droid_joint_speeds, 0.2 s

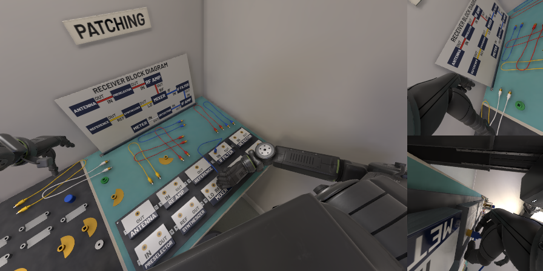R joints -9 67 -28 117 124 -48 -158, 323 -169 896, 55 61 -57, -71 70 8, 12, tips 15 22 91, 14 57 92, 6 36 62, -8 34 57, -18 32 50. L joints 115 71 -123 122 59 -54 44, 500 290 1053, 5 17 -98, -97 26 0, 81, tips 13 10 103, 18 -89 104, 3 -90 105, -11 -90 102, -24 -88 86. Torso joints 789. Base. Head -22 51. Camera 122 -30 1453, 58 -23 -78, -37 -93 0

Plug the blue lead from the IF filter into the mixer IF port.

[-0.50, -0.56, 0.85, 0.00, -0.61, -0.55, 0.40, 0.84, 0.000, 0.000, 0.000, 0.000, 0.000, 0.000, 0.000, 0.000, 0.000, 0.000, -0.001, -0.006, 0.000, 0.000, 0.000, 0.00, 0.00, 0.00, 0.00, 0.00, 0.00, 0.00, 0.00, 0.000, 0.000, 0.000, 0.000, 0.000, 0.000, 0.000, 0.000, 0.000, 0.000, 0.000, 0.000, 0.000, 0.000, 0.000, -0.001, 0.000, 0.000, 0.00, 0.00, 0.00]
